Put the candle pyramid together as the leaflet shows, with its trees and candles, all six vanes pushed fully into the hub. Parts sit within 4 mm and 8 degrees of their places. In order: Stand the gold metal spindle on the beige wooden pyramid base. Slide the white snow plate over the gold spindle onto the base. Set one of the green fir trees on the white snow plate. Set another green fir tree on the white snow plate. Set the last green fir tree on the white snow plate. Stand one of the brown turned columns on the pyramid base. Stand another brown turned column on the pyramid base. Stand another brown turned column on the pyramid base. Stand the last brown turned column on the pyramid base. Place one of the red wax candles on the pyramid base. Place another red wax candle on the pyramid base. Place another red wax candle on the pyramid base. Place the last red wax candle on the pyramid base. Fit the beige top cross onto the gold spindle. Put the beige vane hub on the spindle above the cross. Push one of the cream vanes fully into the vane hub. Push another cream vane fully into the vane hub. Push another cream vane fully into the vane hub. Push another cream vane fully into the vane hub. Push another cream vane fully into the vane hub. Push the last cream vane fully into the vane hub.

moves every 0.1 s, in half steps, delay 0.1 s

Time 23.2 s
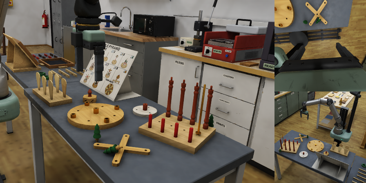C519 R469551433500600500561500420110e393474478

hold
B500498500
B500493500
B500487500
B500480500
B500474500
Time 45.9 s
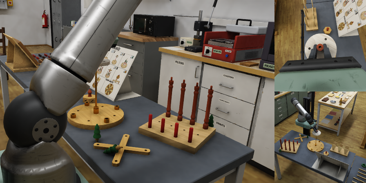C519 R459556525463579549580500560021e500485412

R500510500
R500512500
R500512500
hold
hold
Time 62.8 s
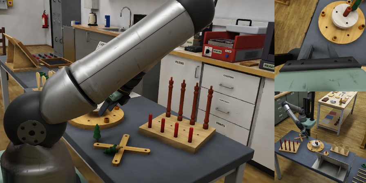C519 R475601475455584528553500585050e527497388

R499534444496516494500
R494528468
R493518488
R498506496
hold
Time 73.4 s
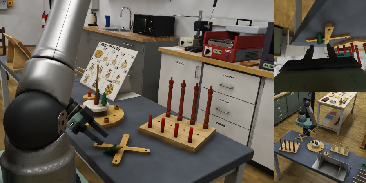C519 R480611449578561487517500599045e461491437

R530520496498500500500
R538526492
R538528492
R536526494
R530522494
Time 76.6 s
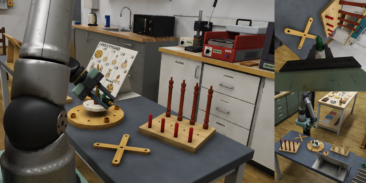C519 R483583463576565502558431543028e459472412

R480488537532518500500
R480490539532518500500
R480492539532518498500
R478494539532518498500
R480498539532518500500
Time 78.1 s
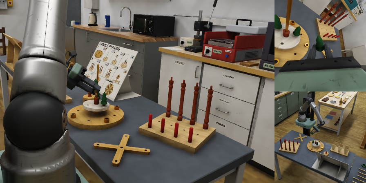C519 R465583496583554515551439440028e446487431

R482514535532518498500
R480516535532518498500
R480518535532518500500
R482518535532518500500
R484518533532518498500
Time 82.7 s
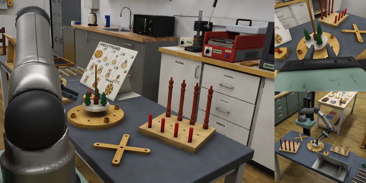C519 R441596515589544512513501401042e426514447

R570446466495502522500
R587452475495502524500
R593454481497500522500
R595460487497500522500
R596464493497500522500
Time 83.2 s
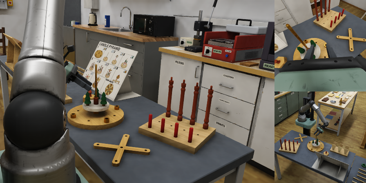C519 R462581506577563511513501401042e447488433

R598466497497500520500
R598468503497500520500
R599470507495502522500
R599472511495502522500
R599474517497500520500
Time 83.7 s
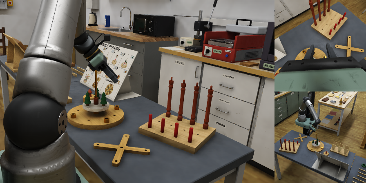C519 R489572507563578508512500401042e464480424

R599476519497500520500
R597480523497500522500e568514500
R598484527497500522500
R600488531497500520500
R596492537497498520500
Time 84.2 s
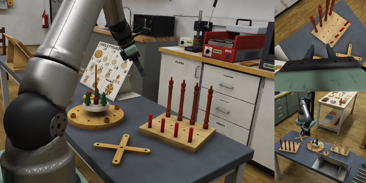C519 R516566513546589505512500401042e482486425

R592500539497500520500
R586508537499500518500
R566518528501500512500
R541522516500500506500
R516516507
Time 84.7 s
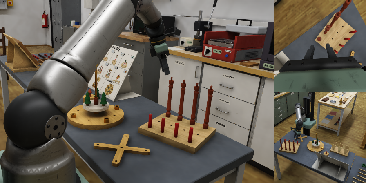C519 R538568522531595504512500401042e495501434

hold
hold
hold
hold
R506516502
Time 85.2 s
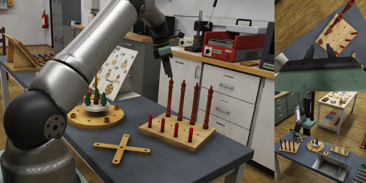C519 R539570522531595504512500401042e495501434

R512536501
R518548501
R518548501500498500500
R514544503
R512538501
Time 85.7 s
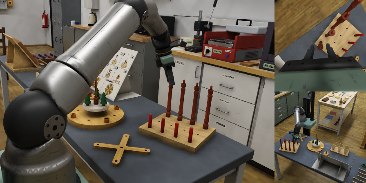C519 R543580523531595504513500401042e497505436

R506520502
R502508500
R500500500
hold
R500500500500500500460
R500500500500500500460
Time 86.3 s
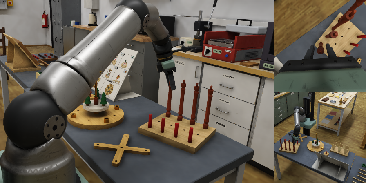C519 R544584523531595504513500401042e498507437

R500500500500500500460
hold
hold
hold
R500482500
R496462502e500490492
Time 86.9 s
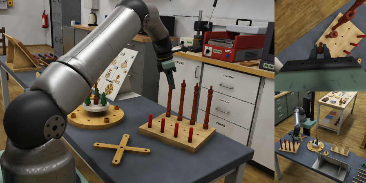C519 R544583523531595504513500401019e498507437

R481452511e492492498
R463450522e480496507
R440446531
R426442536
R418444535
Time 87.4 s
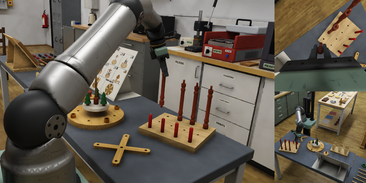C519 R532568529531595504513500401020e492505439

R414448531
R409450529
R407452525
R405456521
R405460515
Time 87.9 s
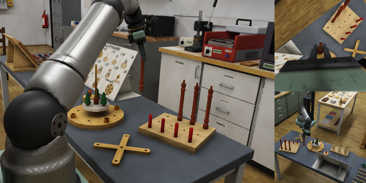C519 R507554537531595504513500401020e478505445

R400464511
R398468508
R396472504
R396480498
R395488492
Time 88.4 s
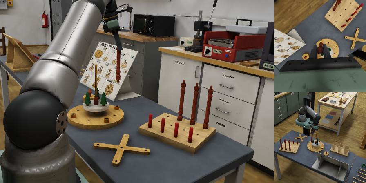C519 R479546538531595504513500401020e464504446

R395498488
R397512484e465482488
R401526479e471480486
R410546475e475480485
R420562474
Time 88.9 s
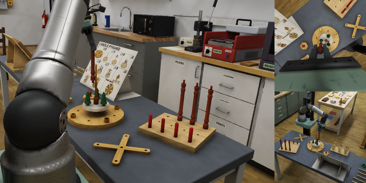C519 R451551533531595504513500401020e455499443

R439580477
R457590482
R473590487
R486580493
R496560498
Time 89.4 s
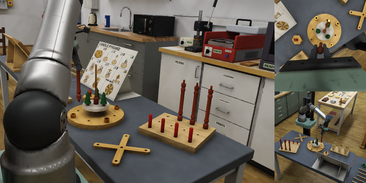C519 R441574529531595504513500401019e451499443

R498538500
R500516500
hold
hold
hold
R500500500
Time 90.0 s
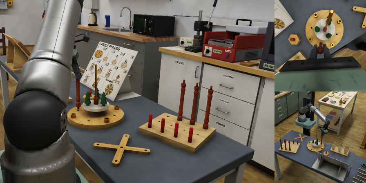C519 R440579529531595504513500401020e451500444

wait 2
R498504500
R498506498502500500500
R498508498
R498510500
R498514502
R500514500
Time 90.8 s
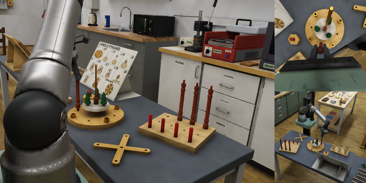C519 R440582529531595505513501401020e451501444

R500516500
R500518500
hold
hold
hold
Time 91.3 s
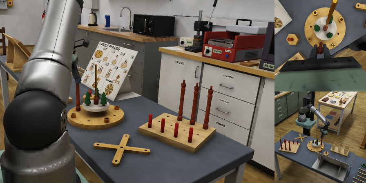C519 R440585529531595505513501401020e451501445

hold
hold
R500502500500500500517
hold
R500502500
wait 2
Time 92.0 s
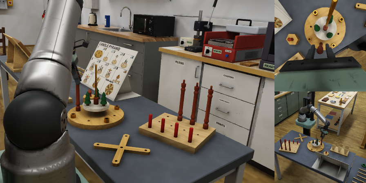C519 R440585529531595505513501401037e451501445

hold
hold
hold
R492478498
R486454497
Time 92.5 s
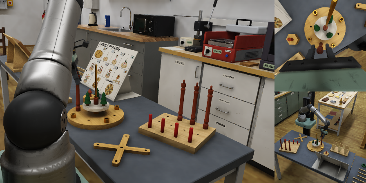C519 R439584529531595505513501401037e451501444

R480432495e497484488
R484420497
R512420493
R541426488500500500506
R575444486
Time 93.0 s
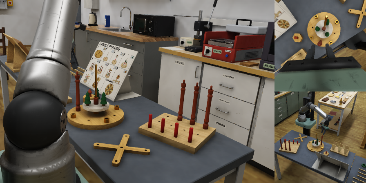C519 R441563527531595505513501401043e452494439

R595464485
R605478486
R609484484
R607492486
R607496486
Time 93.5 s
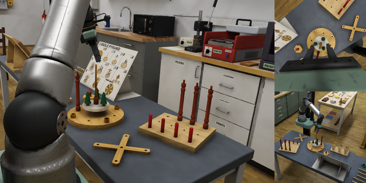C519 R466557523531595505513501401043e462487433

R610500488
R609504486
R610506488e549502489
R608506488
R609510486
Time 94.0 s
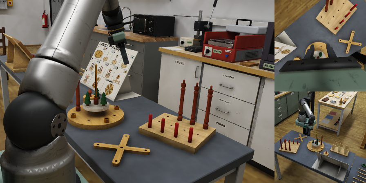C519 R499558519531595505513501401043e477486427

R605512486498500500500
R608514488
R610516490
R608518488
R606520490
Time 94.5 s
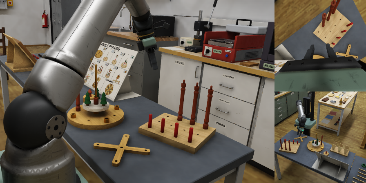C519 R529562516530595504513500401043e489490427

R604524490
R598526491
R574528492
R546524495
R520512499
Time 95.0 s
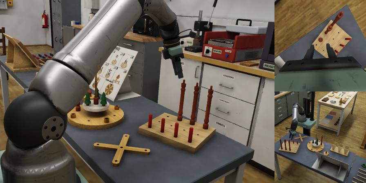C519 R551569513530595504513500401043e499498428

R506504500
hold
hold
R500500500500502500500
hold
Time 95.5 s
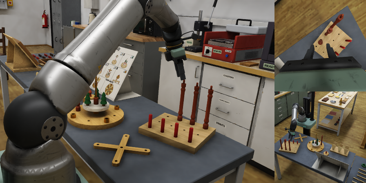C519 R552569513531595504513500401043e499498429

hold
R506518500
R512536501
R516546501
R516548501e518522507
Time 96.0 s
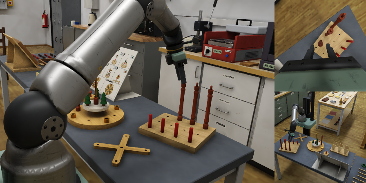C519 R554576514531595504512500401043e501501430

R516546501
R512538501
R506520502
hold
hold
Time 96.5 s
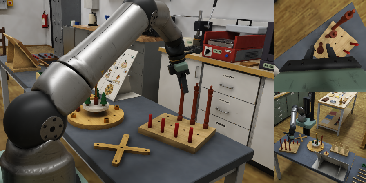C519 R556584514531595504512500401043e504505431

R498500500500500500460
R498500500500500500460
R500500500500500500469
hold
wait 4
R500482500
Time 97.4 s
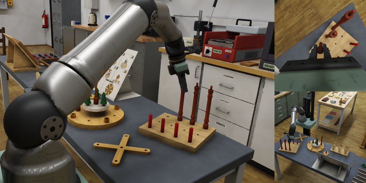C519 R556584514531595504512500401020e504505431

R496462502
R476450507
R455448517
R429456526
R412470531
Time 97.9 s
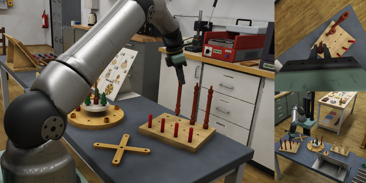C519 R549573516531595504512500401020e498500431

R404482533
R402488535
R402494535
R400496536e463502520
R400500534
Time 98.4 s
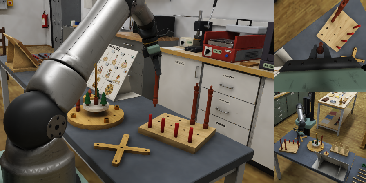C519 R523569526531595504512500401020e486499437

R402504535
R402506535
R402508535
R402510533500498500500
R400512536
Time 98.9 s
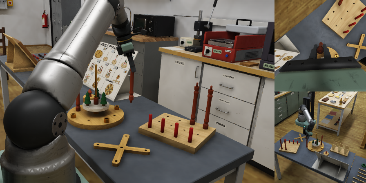C519 R495570535531595504512500401020e473503444

R402514535
R404520533
R414526531
R429528526
R457528516
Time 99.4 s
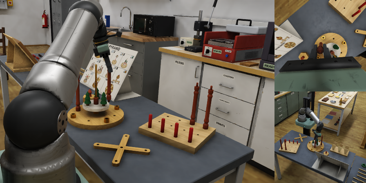C519 R470576544531595504513500401020e460515453

R482524507
R496514502
hold
hold
hold
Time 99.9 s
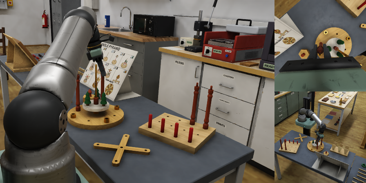C519 R466580546531595504513500401020e458517454

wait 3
R500502500
R498506498500500498500
R500510498
R500510500
R500512500
R500514500
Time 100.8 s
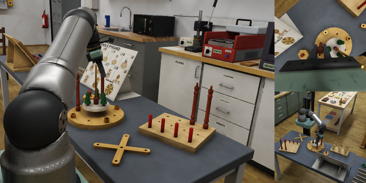C519 R466582546531595504513500401020e458517454

R500516500
R500516500
R500510500
hold
hold
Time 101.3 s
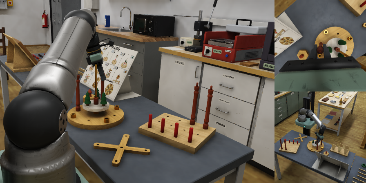C519 R466585546531595504513500401020e458518454

hold
hold
R500502500500500500517
hold
R500502500
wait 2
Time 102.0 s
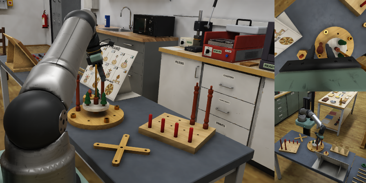C519 R466585546531595504513500401037e458518454

hold
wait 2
R498496500
R494480498
R488462499
R482444497
